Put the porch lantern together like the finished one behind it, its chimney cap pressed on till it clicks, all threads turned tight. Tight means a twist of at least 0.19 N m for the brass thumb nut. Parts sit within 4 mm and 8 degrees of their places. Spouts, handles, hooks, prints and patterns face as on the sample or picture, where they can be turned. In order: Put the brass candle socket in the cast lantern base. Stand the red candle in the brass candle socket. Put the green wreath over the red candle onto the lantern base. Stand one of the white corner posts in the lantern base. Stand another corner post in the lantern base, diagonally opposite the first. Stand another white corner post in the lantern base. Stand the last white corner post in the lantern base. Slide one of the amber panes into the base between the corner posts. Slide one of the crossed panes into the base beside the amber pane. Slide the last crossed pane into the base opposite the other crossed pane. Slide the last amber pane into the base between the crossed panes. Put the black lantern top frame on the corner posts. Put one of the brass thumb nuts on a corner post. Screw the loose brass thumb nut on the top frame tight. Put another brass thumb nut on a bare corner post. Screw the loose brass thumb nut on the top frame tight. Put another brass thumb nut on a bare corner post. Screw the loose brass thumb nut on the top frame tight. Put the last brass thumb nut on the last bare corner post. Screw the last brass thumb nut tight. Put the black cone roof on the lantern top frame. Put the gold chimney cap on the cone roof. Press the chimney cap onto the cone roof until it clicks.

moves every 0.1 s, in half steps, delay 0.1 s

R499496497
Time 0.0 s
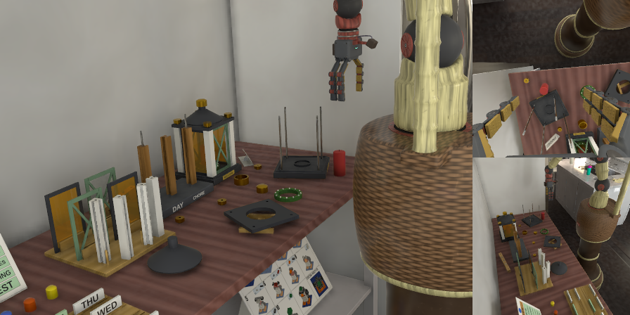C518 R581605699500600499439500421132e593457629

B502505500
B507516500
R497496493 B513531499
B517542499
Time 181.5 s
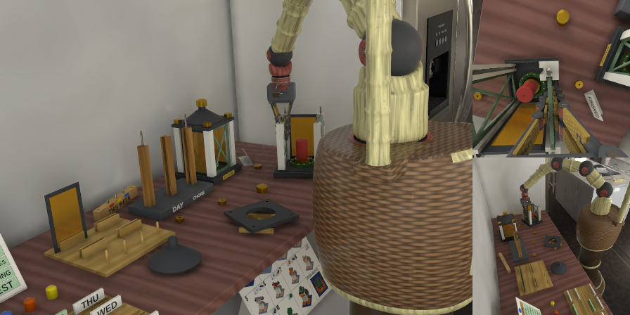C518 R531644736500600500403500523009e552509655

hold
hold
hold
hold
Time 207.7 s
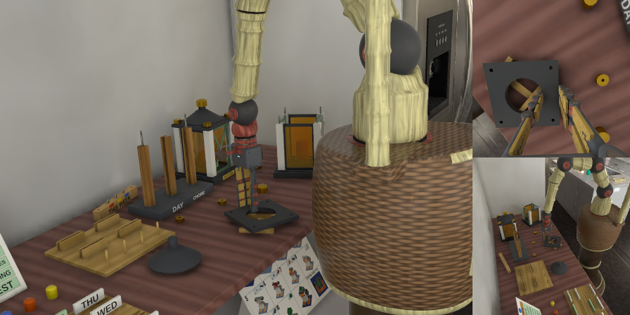C518 R497667645501600500450500586034e519497621

R507432505500502500500
R511412512500504500500
R518404530498510499500
R528406541498514499500
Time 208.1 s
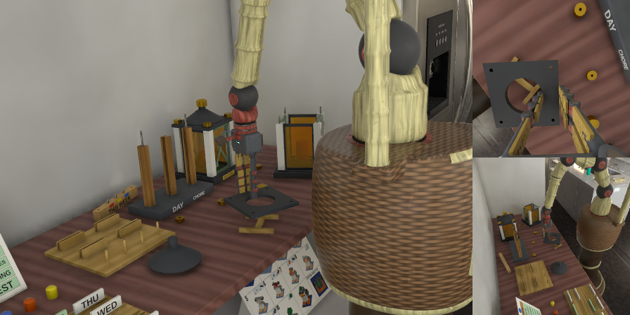C518 R498654647500600501451499587034e525487617

R531408550498516499500
R532410552498516499500
R532410552498518499500
R532410552500518500500
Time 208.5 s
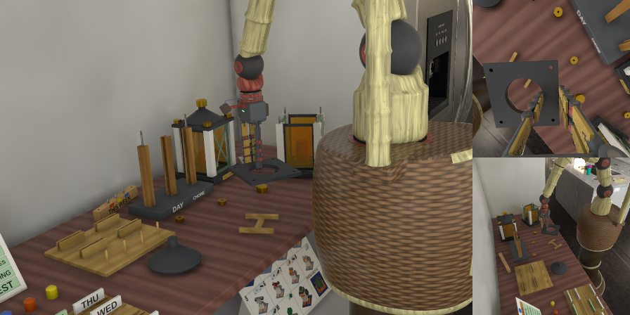C518 R504635657500600500461500592034e536474614

R535414555500518500500
R539424563499518497500
R544442574499518497500
R550460583500518500500
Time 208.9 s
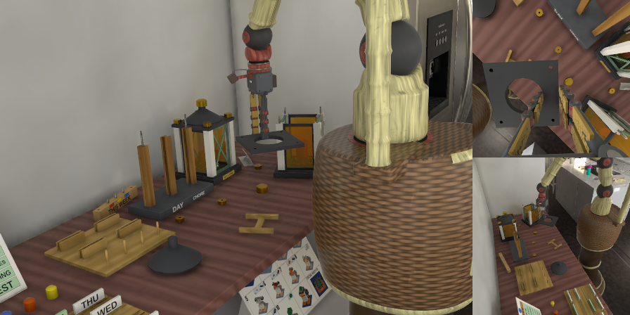C518 R511617669500600500474500596034e545466612

R553478588500518500500
R555488589501516498500
R555496589501516498500
R553496588501516498500
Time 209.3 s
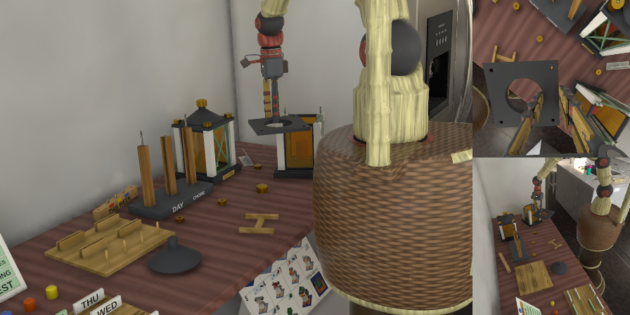C518 R522612688500600499486501599034e551468620

R552496587501516498500
R552496587503516499500
R555498586502518501500
R553496588502518501500
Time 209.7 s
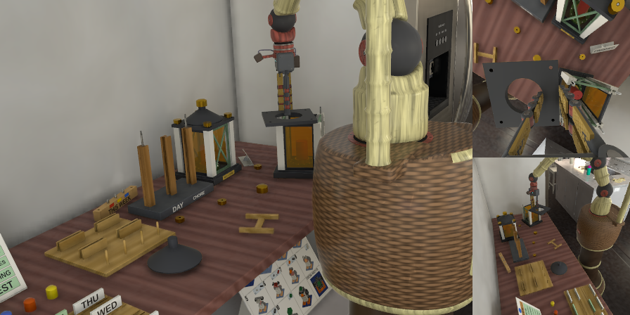C518 R533613708500600499499501600034e556475631

R553496588501516498500
R552496587501516498500
R550496583501516498500
R549496577503514499500
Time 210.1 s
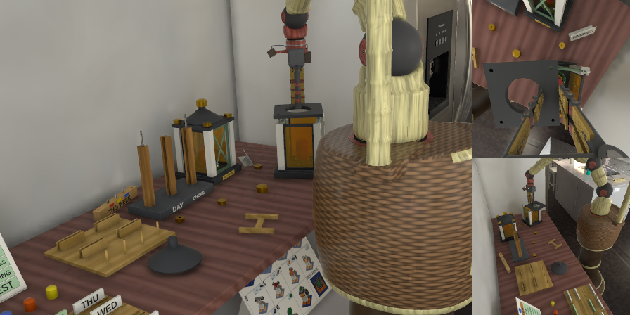C518 R545613728500600499512501599034e561484643

R541496564503512499500
R530496548502510501500
R518494527
R511494512501504498500
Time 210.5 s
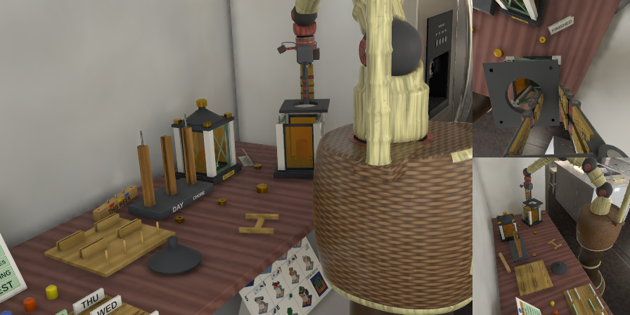C518 R554613744500600499521501598034e565493651

R503494502501502498500
hold
hold
hold
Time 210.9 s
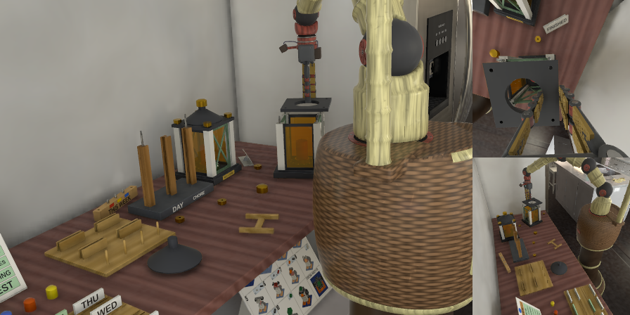C518 R555613746500600500523500597034e566494652

hold
hold
R499494494
hold
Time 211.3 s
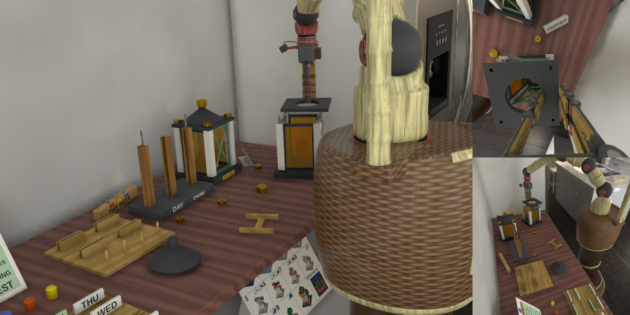C518 R555613746500600500522500597034e566494652

R499494494
hold
hold
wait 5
R488498499
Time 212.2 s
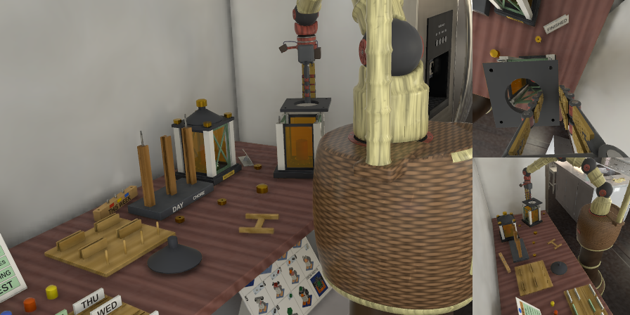C518 R555613746500600500522500597034e566494652

R477502501
R476506503
R482510502
R491508499
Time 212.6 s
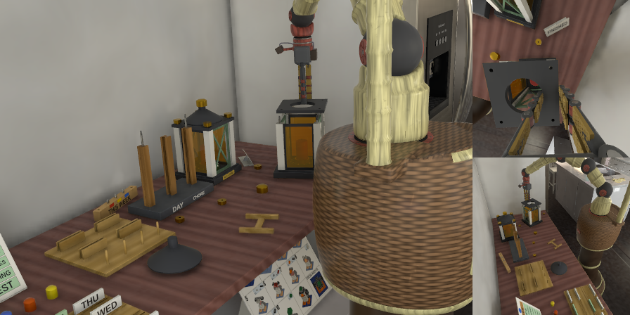C518 R551614746501600500522500597034e564496653

R498504496
R501500496
R501502496
R501502496
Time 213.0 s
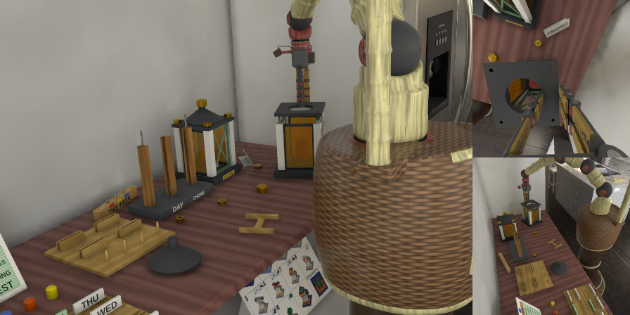C518 R550617747500600500522500597034e563497654

R499504497
hold
hold
hold
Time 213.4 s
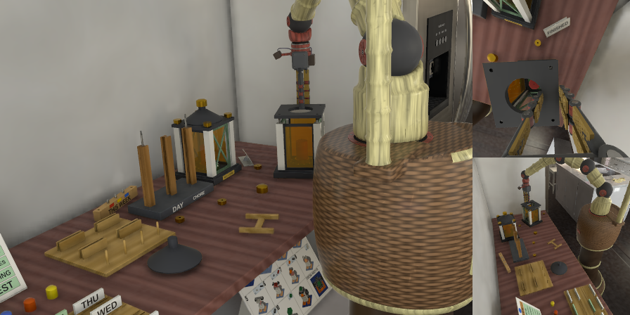C518 R550618747500600500523500597034e563498654

R501502496
R501510496
R501514496
R499510497
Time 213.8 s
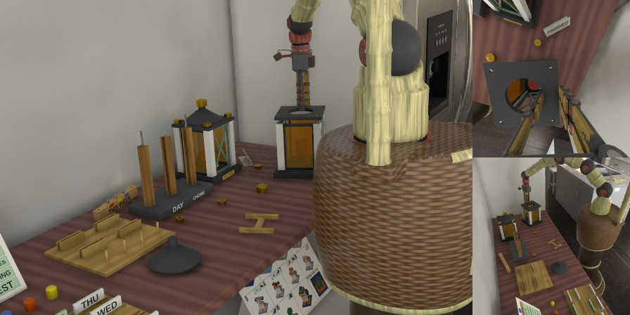C518 R550620747500600500522500597034e563499654

hold
R501502496
hold
hold
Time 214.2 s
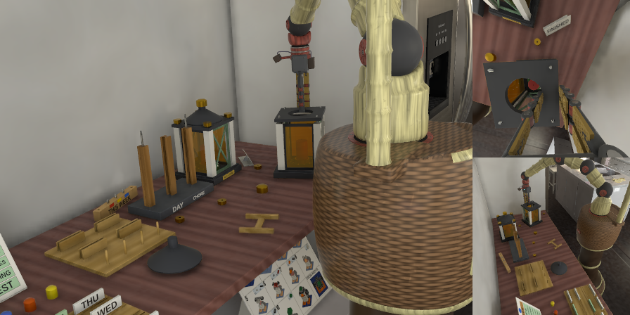C518 R550621747501600500523500597034e562500655

R499498497
R498496499
R499496497
R502496497
R503496495
R505496493
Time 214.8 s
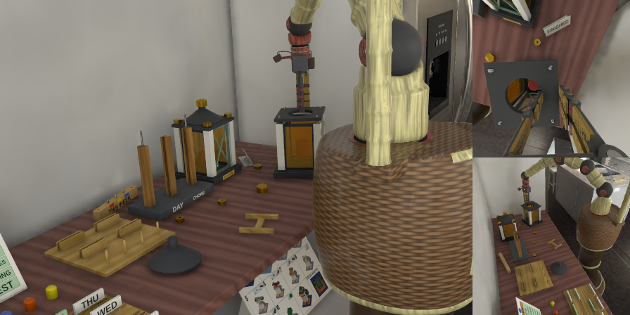C518 R550621747501600500523500597034e562500655

R502498494
R501502496
hold
hold
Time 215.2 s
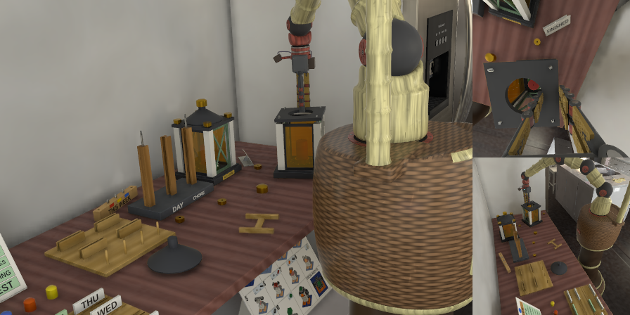C518 R550621747501600500523500597034e563500655

hold
R498498496
R496496495
R499496494
R502496497
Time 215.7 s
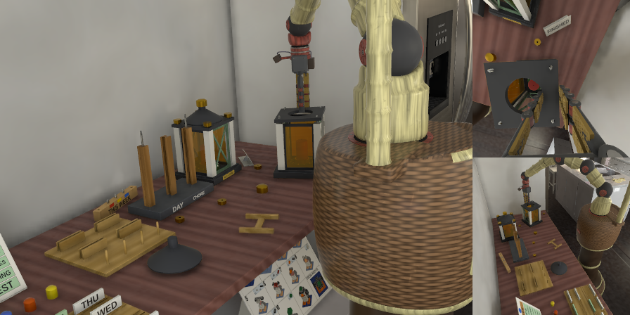C518 R549621747501600500522500597034e562500655

R504496498
R504498498
R502500497
R501502496
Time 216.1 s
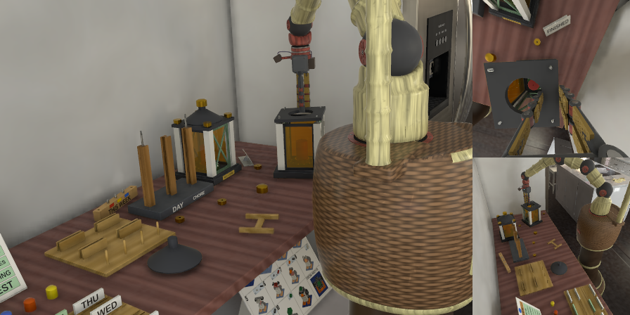C518 R550621747501600500523500597034e563500655

hold
hold
R498498499
R497496501
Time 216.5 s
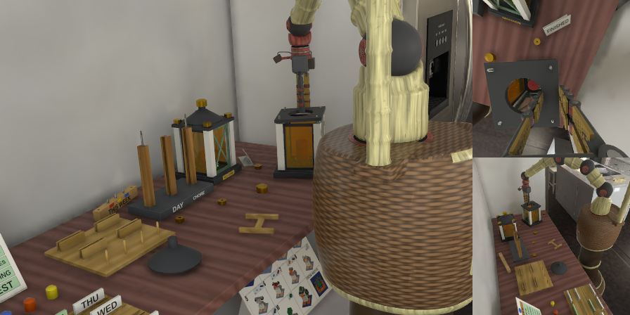C518 R550621747501600499523500597034e563501655

R498496499
R501496496
R502496494
R503496492
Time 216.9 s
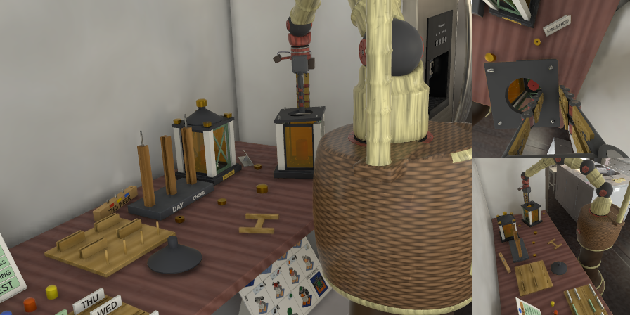C518 R550621747501600499523500597034e562501655

R502498494
R501500498
hold
hold
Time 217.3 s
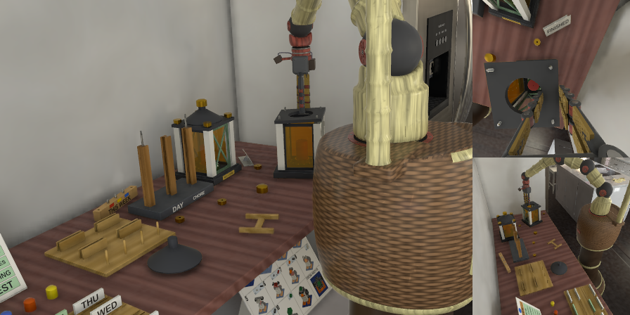C518 R550622747500600500523500597034e563500655

hold
R499498497
R499504497
hold
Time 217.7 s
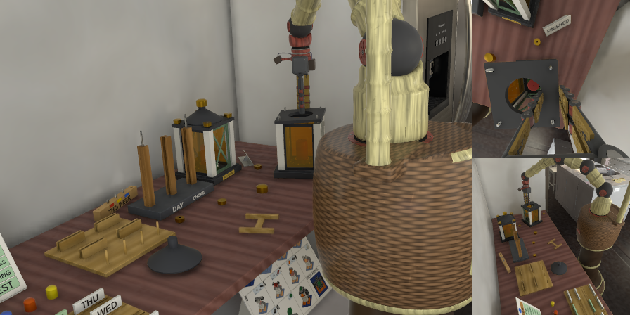C518 R550623747500600500523500597034e563501655

R502502497
hold
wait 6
R501502496499500497510
hold
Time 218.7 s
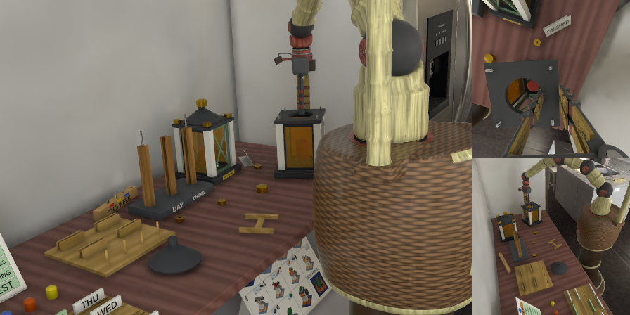C518 R550623747499600500523500597034e563501655

hold
hold
hold
hold
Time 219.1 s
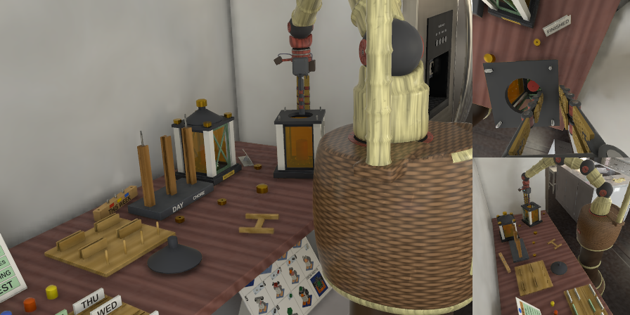C518 R550623747500600500523500597036e563501655

R501494496
hold
hold
hold
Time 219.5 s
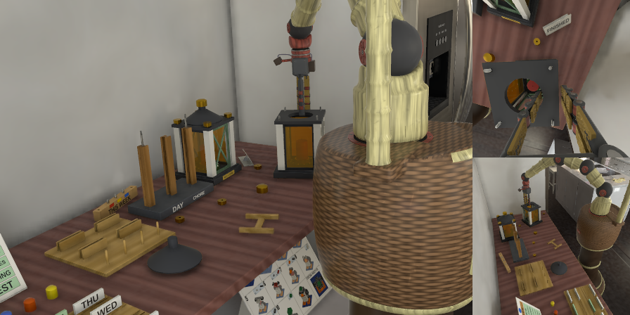C518 R550624747501600500523500597044e563501655

hold
R499478497
R499456497
R498432496502496501500
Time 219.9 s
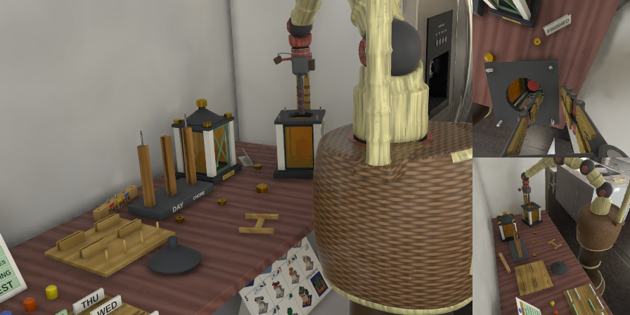C518 R550621747501600500523500597044e563501655

R493422493500490500500
R483434496500480500500
R475462495500468500500
R469486496500464500500
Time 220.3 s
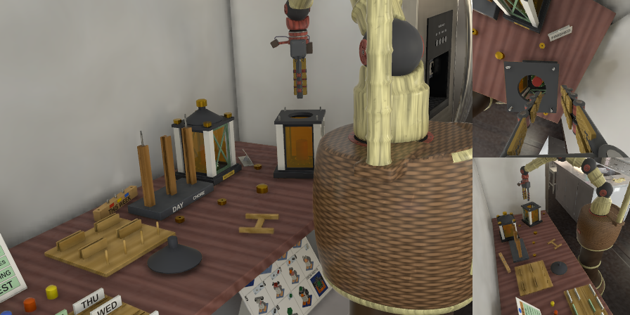C518 R547608746500600500512500599044e562493651

R469492496500464500500
R470496494498464499500
R471496492500464500500
R471498492500464500500
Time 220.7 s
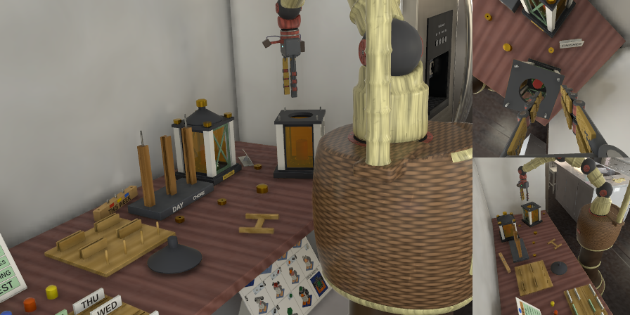C518 R540607746501600500484500599044e559493651

R473498493500464500500
R470500494500464500500
R470500494500464500500
R470500494500464500500
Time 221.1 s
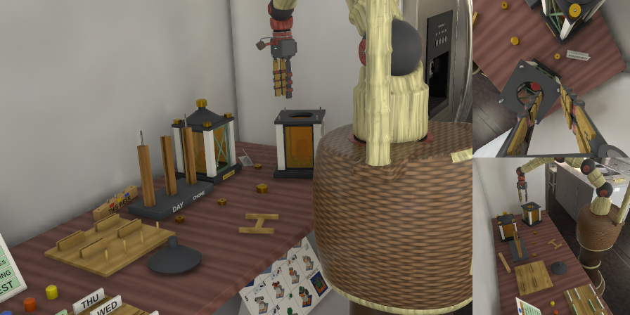C518 R534608745501600500458501591044e556494651

R472498495502464501500
R470498494501464503500
R470498494500464500500
R470498494500464500500
